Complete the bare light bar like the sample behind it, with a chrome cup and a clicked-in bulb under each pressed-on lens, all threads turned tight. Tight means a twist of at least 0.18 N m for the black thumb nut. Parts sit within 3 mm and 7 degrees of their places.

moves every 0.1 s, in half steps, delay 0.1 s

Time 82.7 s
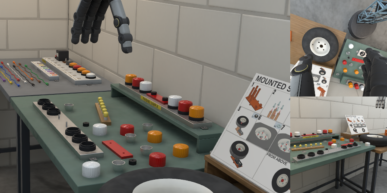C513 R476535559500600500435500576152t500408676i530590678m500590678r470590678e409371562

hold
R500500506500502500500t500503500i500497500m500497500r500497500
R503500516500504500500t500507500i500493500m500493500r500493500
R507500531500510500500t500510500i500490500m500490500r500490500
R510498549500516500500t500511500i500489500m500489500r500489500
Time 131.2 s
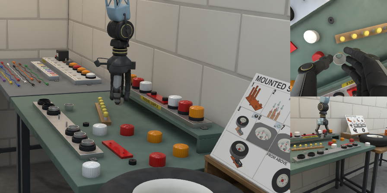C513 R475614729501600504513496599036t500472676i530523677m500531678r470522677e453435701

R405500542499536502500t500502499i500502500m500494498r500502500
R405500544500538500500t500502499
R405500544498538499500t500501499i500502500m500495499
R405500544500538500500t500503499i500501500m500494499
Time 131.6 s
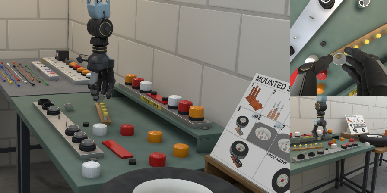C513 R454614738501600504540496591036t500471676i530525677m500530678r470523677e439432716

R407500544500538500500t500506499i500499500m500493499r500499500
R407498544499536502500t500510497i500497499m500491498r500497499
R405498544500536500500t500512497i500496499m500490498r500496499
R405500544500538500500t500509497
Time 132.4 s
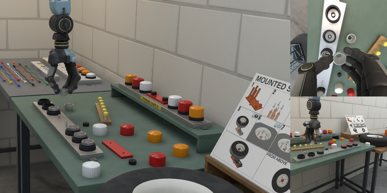C513 R411615757503600502585497552036t500472676i530523677m500531679r470521677e398431741

R436506530500520500500t500501500m500494499
R454514521502512501500i500502500
R471520514t500501499m500495499r500502500
R488522505i500501500m500496499
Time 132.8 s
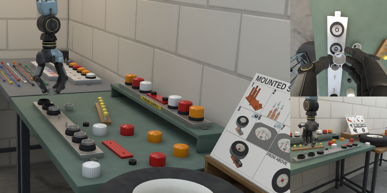C513 R400617762503600502590497543036t500471676i530525678m500531679r470523677e388433744

R496518501i500501500
R500510500t500504499i500499500m500494498r500499500
R500502500500500500500t500507498m500493498r500498499
Rt500511497i500496499m500491498r500496499
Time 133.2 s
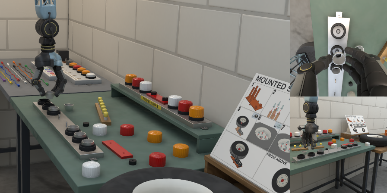C513 R399620762503600502590497543036t500470676i530525678m500530678r470523677e388437746

Rt500512497i500496499m500491498r500496499
Rt500510498m500490498
Rt500507498i500499500m500491498r500499500
Rt500503499i500501500m500492498r500501500
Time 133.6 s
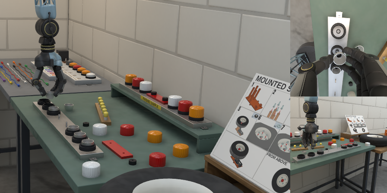C513 R399620762503600502590497543035t500473675i530522677m500532679r470520677e387437746

Rt500502500i500503501r500502501
R501502498t500501500m500493498r500503501
R499508497501500498500t500501500i500503501m500494499r500503501
R495516494502500494500m500495499
R492526491502500492500t500501499i500502500
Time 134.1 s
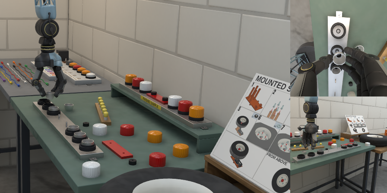C513 R399621762503600502590496543036t500471676i530525678m500531679r470522677e387437746

R492534491504500493500
R497534497m500496499r500501500
R501530498t500503499i500499500m500494499
R500520500t500506499i500498500m500493499r500499500
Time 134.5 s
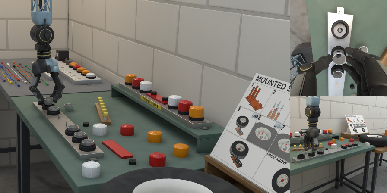C513 R398627761508600504590491543037t500470676i530526678m500530679r470523678e388444747

R498512499t500510498i500496499m500491498r500496499
Rt500511497
Rt500508498m500492498
Rt500505499i500501500m500493498r500501500
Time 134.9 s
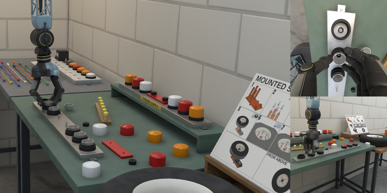C513 R398630761508600504590491543035t500472676i530523677m500531679r470521677e389446747

Rt500503499m500493498
Rt500502500m500495499
Rt500501500i500499500m500498500r500499500
R500502500500502500500t500501500i500499500m500501500r500499500
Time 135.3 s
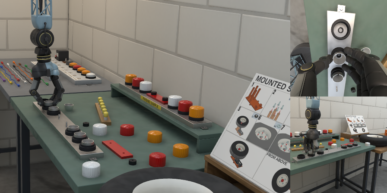C513 R398630761507600504590491543036t500471676i530524677m500531679r470522677e389446747

R500502500500504500500t500500499i500500499
Rt500499500i500501500m500501500r500501500
R502500501500502500500i500502500m500501500r500502500
R500498500500502500500t500497500i500504501m500503500r500504500
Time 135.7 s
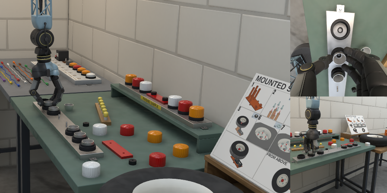C513 R398630761507600504591492542039t500471676i530524677m500532679r470521677e388447747

R500490500t500492500i500508501m500506500r500510501
R500480500t500487500i500512501m500508499r500514501
R504464501500496500500t500491500m500505499
R511454505499488502500t500495500m500501499r500508500
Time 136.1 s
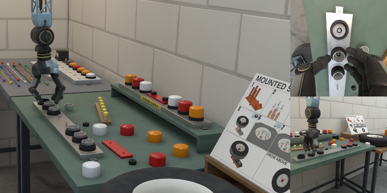C513 R398626761507600504590491542055t500461676i530534678m500539678r470534678e388442747

R531458520497478503500t500499500i500503500
R551470531495470503500m500498500r500502500
R561484540497466503500e503498499
R561494540497468503500e511512499
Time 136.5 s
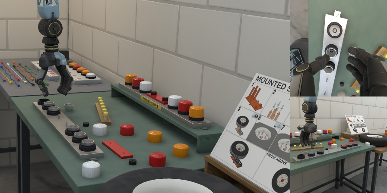C513 R406619766505600503582494557055t500460676i530537678m500538678r470537678e388437746

R556502536497474503500
R551504533497480501500
R538512525
R526520518
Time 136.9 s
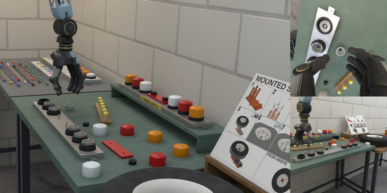C513 R418620775502600502570497571054t500460676i530537678m500538678r470537678e391442746

R512522508
R505516504
R501508498
hold
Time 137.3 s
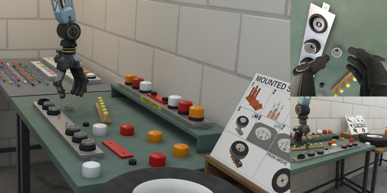C513 R420624776503600502570497571054t500460676i530537678m500538678r470537678e392446746

hold
R500500500
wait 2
R500500500500496500500
R499500497500490500500
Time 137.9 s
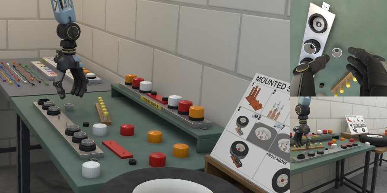C513 R420624776503600502570497571054t500460676i530537678m500538678r470537678e392446746

R499500497500484500500
R499498497500480500500
R499500497500474500500
R497500495499468502500
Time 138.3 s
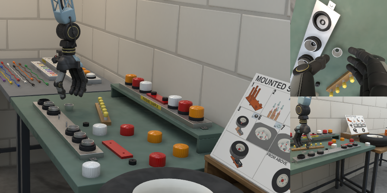C513 R419624775503600503560496580054t500460676i530537678m500538678r470537678e394445745

R497500495499466502500
R499500497500468500500
R499500497500472500500
R499500497500476500500
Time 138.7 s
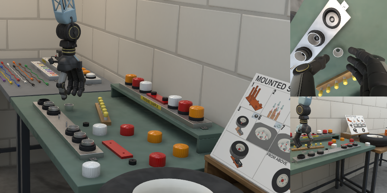C513 R419624775502600503538497592054t500460676i530537678m500538678r470537678e397445744

R501502498500480500500
R501502498500484500500
R500504500
R500504500500496500500
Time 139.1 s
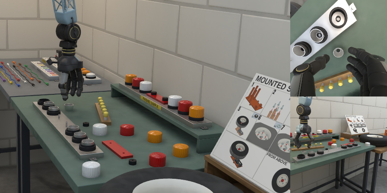C513 R419624774501600503525497597054t500460676i530537678m500538678r470537678e400445743

R501504498
hold
hold
hold
hold
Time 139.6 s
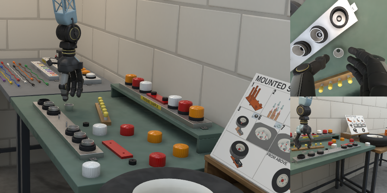C513 R419625774501600503524497597054t500460676i530537678m500538678r470537678e400446743

R500508500
R500518500
R500530500501502503500
R499538502
R500538500
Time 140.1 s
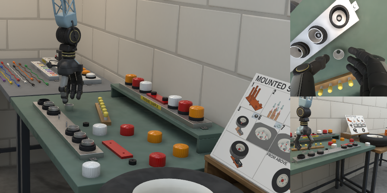C513 R419630775500600503525497597054t500460676i530537678m500538678r470537678e402452743

R500530500
R500518500
R500512500
hold
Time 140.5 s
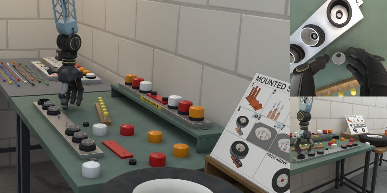C513 R419636775500600503525497597054t500460676i530537678m500538678r470537678e402456744

hold
hold
hold
Rt500504500i500497500m500496500r500497500
R500500500500502500500t500507500i500493500m500493500r500494500
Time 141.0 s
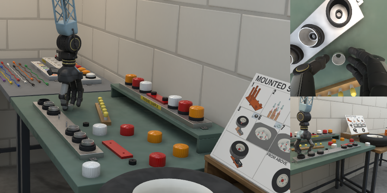C513 R419636775500600504525496597054t500460676i530537678m500537678r470537678e402457744

Rt500510500i500490500m500490500r500490500
R501500498500502500500t500502500i500499500m500499500r500499500
R501500498500504500500t500506499i500498500m500497500r500498500
Rt500502500i500499500m500498500r500499500
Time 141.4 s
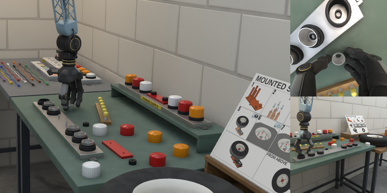C513 R419636775500600504526497596039t500467676i530530678m500530678r470530678e402457744

R500500500500502500500t500505500i500495500m500495500r500496500
R500498500500502500500t500499500m500499500r500496500
R500490500500502500500t500502499i500499500m500498499r500499500
R498482499500504500500t500507498i500499499m500496498r500499499
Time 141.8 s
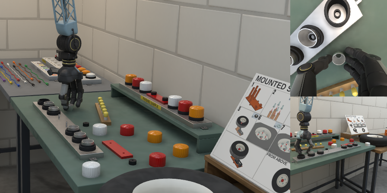C513 R419636775500600504528497596037t500469676i530527678m500529679r470528678e402456744

R498472499500510500500t500512497i500498499m500494498r500497499
R498464499500518500500i500497499
R496456501500526500500i500497499m500491498r500496499
R491450503500532500500t500508498i500497500m500489498
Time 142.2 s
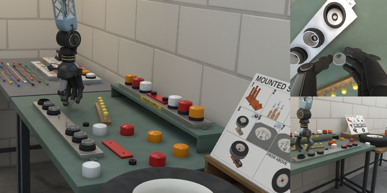C513 R419631774500600504536496593035t500473675i530525677m500531678r470526677e401451744

R484446503500536500500t500508498i500497500m500488498
R477446507500538500500m500487497r500498500
R463454510500536500500
R455464511497536501500
